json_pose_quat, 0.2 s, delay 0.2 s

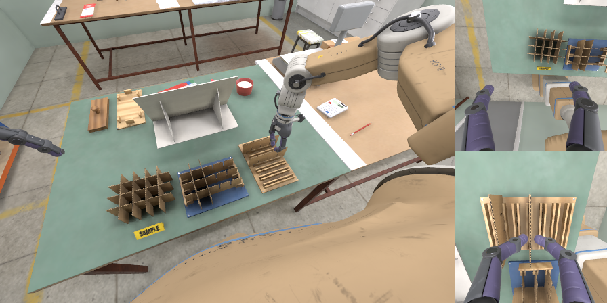R 380 -380 117, -4 1 -100, -99 13 5, 10, tips 0 -13 146, 0 13 147. L 384 254 415, 0 0 -100, 0 -100 0, 126, tips 0 75 146, 0 -74 147. Base. Head -25 55. Camera 82 -32 677, 52 -24 -82, -42 -91 0
{"right": {"position": [0.380, -0.380, 0.117], "rotation": [0.012, 0.661, -0.750, -0.020], "gripper": 0.010, "thumb": [0.000, -0.013, 0.146], "index": [0.000, 0.013, 0.147]}, "left": {"position": [0.384, 0.254, 0.415], "rotation": [0.001, -1.000, 0.000, 0.001], "gripper": 0.126, "thumb": [0.000, 0.075, 0.146], "index": [0.000, -0.074, 0.147]}, "base": [0.000, 0.000, 0.000], "head": [-0.435, 0.959]}

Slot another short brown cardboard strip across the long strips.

{"right": {"position": [0.380, -0.389, 0.099], "rotation": [0.014, 0.677, -0.736, -0.015], "thumb": [0.000, -0.014, 0.146]}, "left": {"position": [0.384, 0.255, 0.415]}}
